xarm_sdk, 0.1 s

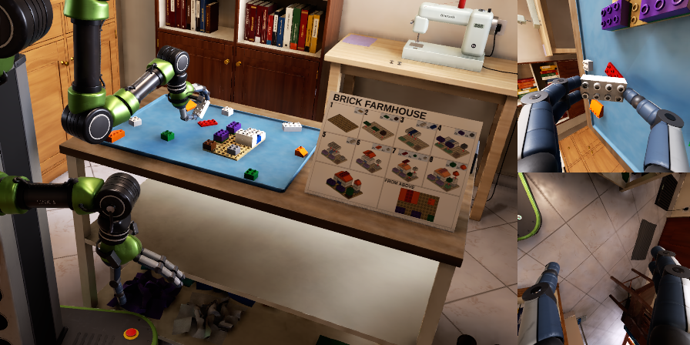R 307 -227 2, 52 -2 -86, 86 -3 52, 126, tips 0 -75 146, 12 74 147, -12 74 147. L 292 575 95, 39 68 -62, -34 -52 -78, 57, tips 0 36 144, 12 -38 147, -12 -38 146. Base. Camera 540 -1130 817, -2 87 -49, 100 6 7
right.set_servo_cartesian([307.1, -226.9, 1.5, 148.9, 0.1, 88.2])
right.set_gripper_position(850)
right.move_thumb(0.0, -74.9, 145.6)
right.move_index(11.5, 73.7, 146.7)
right.move_middle(-11.5, 73.7, 146.7)
left.set_servo_cartesian([291.7, 575.2, 94.6, -128.3, 1.7, -31.1])
left.set_gripper_position(384)
left.move_thumb(0.0, 35.9, 144.3)
left.move_index(11.5, -38.2, 146.6)
left.move_middle(-11.5, -38.2, 146.4)
base.move(0.0, 0.0, 0.0)

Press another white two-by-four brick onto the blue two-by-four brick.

right.set_servo_cartesian([307.1, -226.8, 1.6, 148.9, 0.1, 88.2])
right.move_index(11.5, 73.6, 146.8)
right.move_middle(-11.5, 73.6, 146.8)
left.set_servo_cartesian([344.4, 561.2, 100.1, -136.6, -23.5, -13.9])
left.set_gripper_position(285)
left.move_thumb(0.0, 5.9, 135.1)
left.move_index(11.5, -10.4, 139.8)
left.move_middle(-11.5, -11.9, 140.2)
base.move(-0.2, 0.0, 0.0)
